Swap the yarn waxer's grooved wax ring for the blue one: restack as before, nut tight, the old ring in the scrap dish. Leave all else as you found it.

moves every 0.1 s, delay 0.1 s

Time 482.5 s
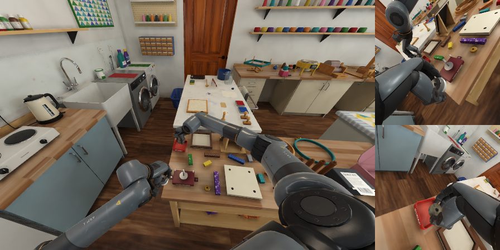C539 R491651397499600499451500587031t517524623i526571625m506570624r486543556e570585320 L474641324500600500451500413038t517482624i526427625m506428625r487458557e402606237

R500520503501499500500
R500510500t501510498
Rt501507498i500495499m500496499
hold
hold
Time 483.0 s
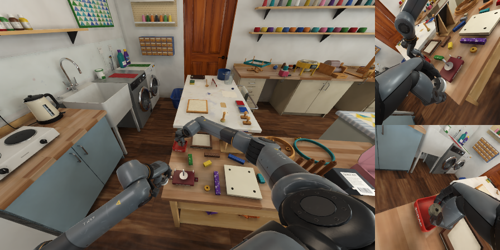C539 R491656398499600500451499587031t517523623i526571625m506570624r486543556e568587320 L474641324500600500451500413038t517482624i526427625m506428625r487458557e402606237

R499506501i500496499
R497513503
R497519502
R499520500
R501517499
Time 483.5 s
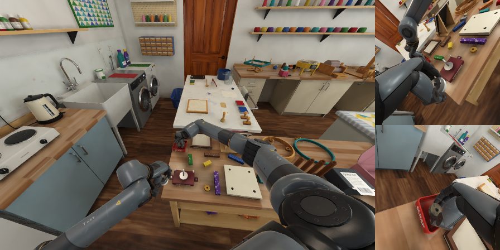C539 R490663399500600500451500587031t517523623i526571624m506570624r486543556e565589320 L474641324500600500451500413038t517482624i526427625m506428625r487458557e402606237

R500511499t500506499i500497499m500497499
R500505500t500502500i500499500m500499500
Rt500499500i500501500m500501500
Rt500499500i500502500m500502500
R500501500499500499500t500498500i500502500m500502500
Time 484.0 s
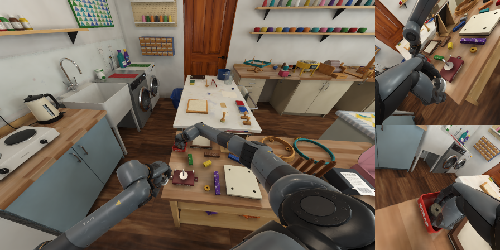C539 R490666399499600500451499587034t517521623i526572624m506571624r486543556e563590320 L474641324500600500451500413038t517482624i526427625m506428625r487458557e402606238

Rt500498500i500503500m500503500
R500500499500500500500t500497500m500503500
Ri500503500m500503500
Rt501496500m500503500
R500499500i500500501
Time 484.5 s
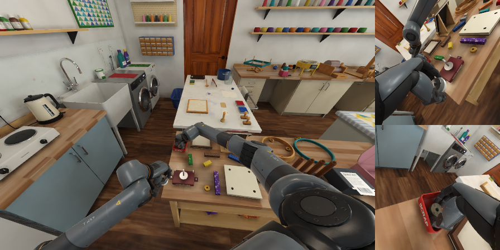C539 R490666399500600500451500587037t516521623i526576624m506573624r486543556e563590320 L474641324500600500451500413038t517482624i526427625m506428625r487458557e402606237

R500493500t501496500i500499500m500504501
R500485500500501500500t501494500i500501500m500506501
R502480500500506500500t500493500i501506500m500508500r500499505
R505478497500511500500m500506500r500497506
R516482491500513500500t499497501m500503500r500498507e522494497
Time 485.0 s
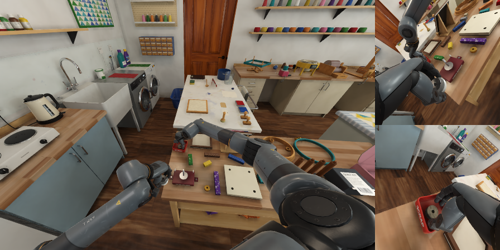C539 R491659398500600500458500591052t517512623i527580625m506582625r487541560e567587320 L474641324500600500451500413038t517482624i526427625m506428625r487458557e402606237

R527487484500513500500r500499505e531496492
R538492478500513499500r500500504e539495487
R545494475500514499500
R548498473499514500500 L501499499
R547499473499513500500 L500499499
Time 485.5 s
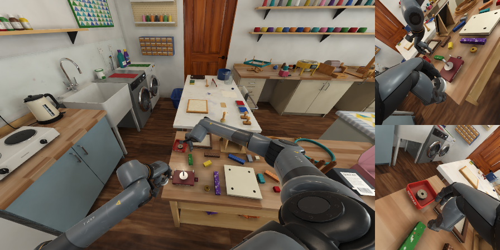C539 R513654386499600500485500599054t517511624i527581625m506582625r487540566e587583313 L474641324500600500451500413038t517482624i526427625m506428625r487458557e402606237

R547500472499513499500
R547500472500513499500
R547500473500513500500
R547500473499513500500
R547500473499514499500
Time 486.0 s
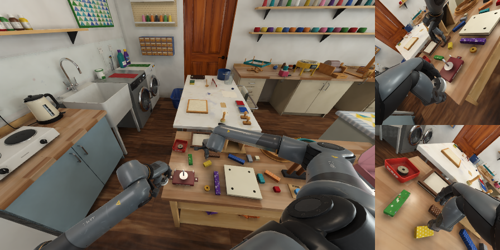C539 R538654371500600500509500600054t517511624i527581625m506582625r487540566e605573302 L474641324500600500451500413038t517482624i526427625m506428625r487458557e402606237

R547500472499514499500
R547500473500513500500
R547500473500513500500
R546499473499513500500
R547499473499513499500
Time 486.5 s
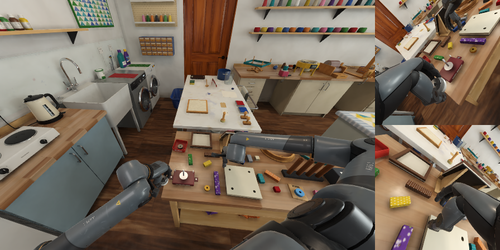C539 R564654356499600500533500594054t517511624i527581625m506582625r487540566e615556291 L474641324500600500451500413038t517482624i526427625m506428625r487458557e402606237

R547500473500513499500
R547500474500514499500
R547500475500514500500
R548500475499513500500
R549500475499513500500
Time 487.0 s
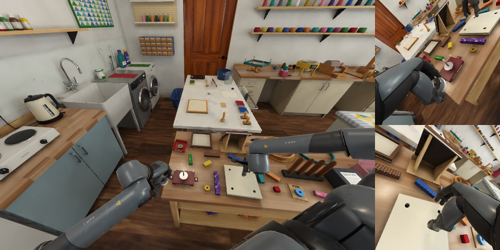C539 R589654343499600500555500583054t517511624i527581625m506582625r487540566e615537286 L474641324500600500451500413038t517482624i526427625m506428625r487458557e402606237

R549500477500514499500
R549500477500514499500
R549500478500513500500
R550500478500513500500
R550500479500513499500
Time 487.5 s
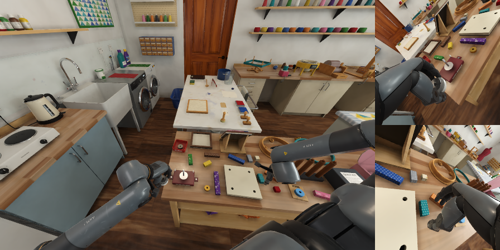C539 R616655330499600500575500567054t517511624i527581625m506582625r487540566e611525285 L474641324500600500451500413038t517482624i526427625m506428625r487458557e402606237

R551501480500513499500
R550501481500513500500
R549501482500514500500
R546500484500513499500
R536500487499508499500
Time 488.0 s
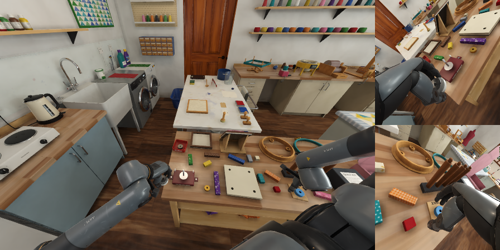C539 R640655322500600500587500549054t517511624i527581625m506582625r487540566e611524284 L474641324500600500451500413038t517482624i526427625m506428625r487458557e402606237

R525500492
R513500496500500500500
hold
hold
hold
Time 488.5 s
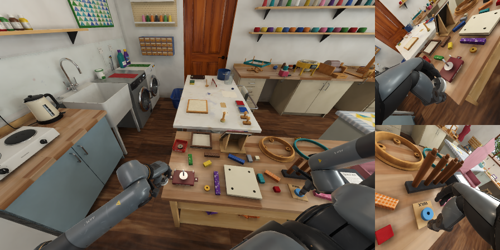C539 R646655320500600500588500547054t517511624i527581625m506582625r487540566e611524284 L474641324500600500451500413038t517482624i526427625m506428625r487458557e402606237

hold
hold
R499506501
R497513503
R497518503
R499518502t500503500i500497500m500497500
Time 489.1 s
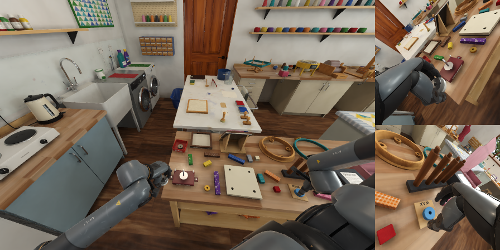C539 R646659321500600500588500547054t517511624i527581625m506582625r487540566e613529284 L474641324500600500451500413038t517482624i526427625m506428625r487458557e402606237

R499515500t500508500i499492500m500491500
R500510500t500512500i499488500m500488500
R500505500t500511500i499488500m500488500
Rt500510500i499494500m500495500
Rt500500499i500499500m500499500
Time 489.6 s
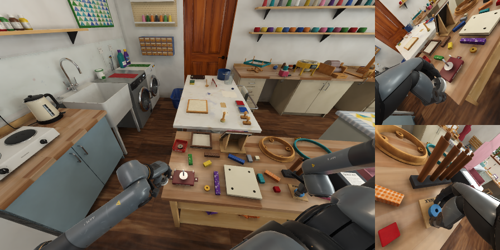C539 R645665321500600500588500547032t516522624i526570625m506570625r487540566e615534284 L474641324500600500451500413038t517482624i526427625m506428625r487458557e402606237

Rt501505498i500498499m500498499
Rt501510498i500494499m500495498r500500497
R500500499t501513497i499493498m500494497
Rm500494498r500500497
Rt501513497i499492498m500493498r500500497
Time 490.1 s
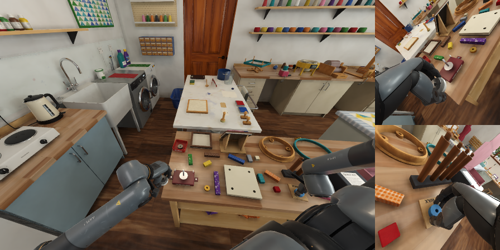C539 R645665321500600500588500547030t516523623i526569625m506569624r487540564e615534284 L474641324500600500451500413038t517482624i526427625m506428625r487458557e402606237

R500498500500499500500r500500497
R500490500500495500500r500500497
R499480501500491500500r500500497
R496468502500488500500
R491461504500488500500
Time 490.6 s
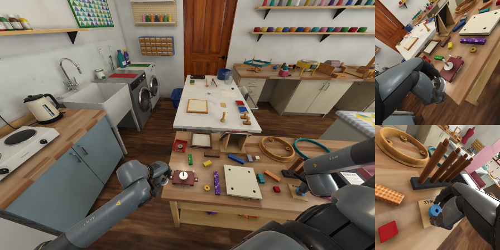C539 R645659321500600500584500555030t516523623i526569625m506569624r487540559e611526284 L474641324500600500451500413038t517482624i526427625m506428625r487458557e402606237

R485463508500488500500r500501498
R479470511500488500500
R472479516500488500500
R467486519500488500500r500502499e493488495
R461494522500488500500e499495494
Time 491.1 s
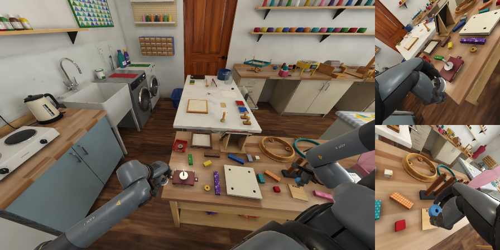C539 R634643327500600500569500572030t516523623i526569625m506569624r487541557e603512283 L474641324500600500451500413038t517482624i526427625m506428625r487458557e402606237

R456498525500487500500e501500499
R454500526499487501500
R453500526499488501500
R453501526500488501500
R452500524500488500500
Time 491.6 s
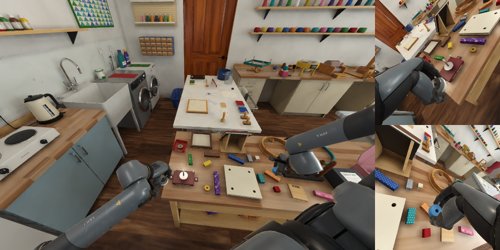C539 R611642340500600499551500586030t516523623i526569625m506569624r486543556e604514285 L474641324500600500451500413038t517482624i526427625m506428625r487458557e402606237

R452500522500488500500
R451500519500488501500
R450500516501488501500
R449500513500488501500
R448500510500488501500
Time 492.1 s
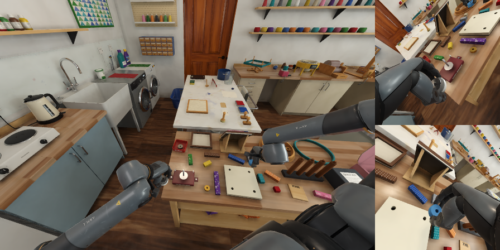C539 R584642351500600500530500595030t516523623i525569625m506569624r486543556e609524287 L474641324500600500451500413038t517482624i526427625m506428625r487458557e402606237

R448500507500487501500
R447500504500487500500
R447500502500488500500
R447500499500488501500
R447501496500488501500
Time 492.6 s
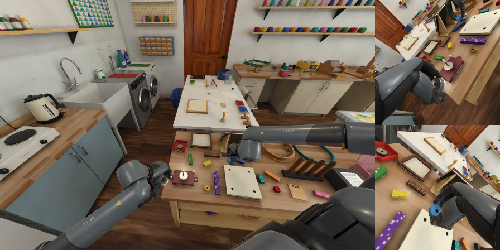C539 R556642354500600499508501600030t516523623i526569625m506569624r486543556e617549287 L474641324500600500451500413038t517482624i526427625m506428625r487458557e402606237

R447501494501488500500
R447500491501488500500
R448500489500487501500
R448500488500487501500
R448500487500488501500
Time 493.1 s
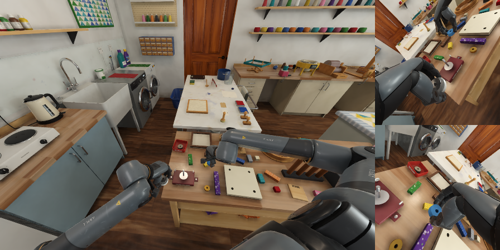C539 R528642349500600500485500599030t516523623i526569625m506569624r486543556e611572294 L474641324500600500451500413038t517482624i526427625m506428625r487458557e402606237

R449500486500488500500
R451500486500488500500
R454500487500488501500e474526514
R464500490500488501500
R476499493500489500500
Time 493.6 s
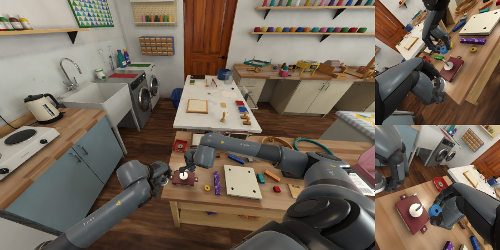C539 R502642342500600500463500593030t516523623i526569625m506569624r486543556e599586302 L474641324500600500451500413038t517482624i526427625m506428625r487458557e402606237

R488499497500493500500
R497500499500497501500
hold
hold
R500500500
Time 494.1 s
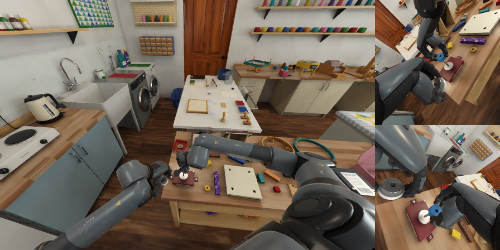C539 R497642341500600500455500589030t516523623i526569625m506569624r486543556e597586303 L474641324500600500451500413038t517482624i526427625m506428625r487458557e402606237

R499501501
R498503501
R498505501
R499506500
R500506500
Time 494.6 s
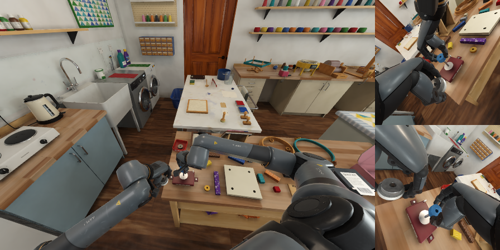C539 R496644342500600500455500589030t516523623i526569625m506569624r486543556e596588303 L474641324500600500451500413038t517482624i526427625m506428625r487458557e402606237

R500505500
R500503500
hold
hold
hold
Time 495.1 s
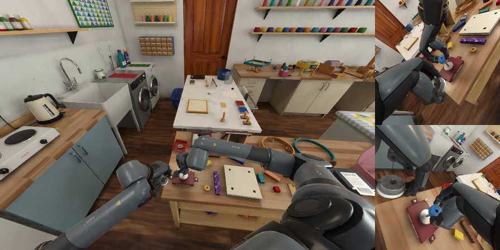C539 R496646342500600500455500589030t516522623i525569624m506569624r486543556e596588303 L474641324500600500451500413038t517482624i526427625m506428625r487458557e402606237

R500508500
R500517500
R500523499
R500523499
R500519500
R500514500t501510498i500495499m500495499
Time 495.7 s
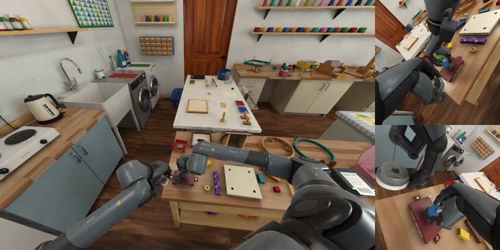C539 R496656341500600500455500589030t516522623i525568624m506569624r486543556e595592301 L474641324500600500451500413038t517482624i526427625m506428625r487458557e402606237

R501507500t500503500i500498500m500498500
Rt500499500i500501500m500501500
Rt500499500m500502500
Rt500499500i500502500m500502500
Rt500498500i500503500m500503500
